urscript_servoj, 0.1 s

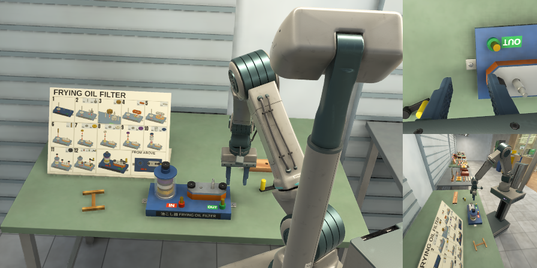R joints -14 37 -27 115 28 35 -9, 510 -62 121, -1 0 -100, 40 92 -1, 44. Torso joints 599. Base. Camera -513 563 1060, 76 -36 -54, -41 -91 4
servoj([-0.2471, 0.6450, -0.4763, 2.0091, 0.4946, 0.6085, -0.1494])
rq_move(153)
set_torso([0.599])
set_base([0.000, 0.000, 0.0000])

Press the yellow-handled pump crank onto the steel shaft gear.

servoj([-0.1003, 0.7041, -0.4474, 1.9275, 0.4897, 0.6237, -0.2644])
set_base([0.000, 0.000, -0.0006])
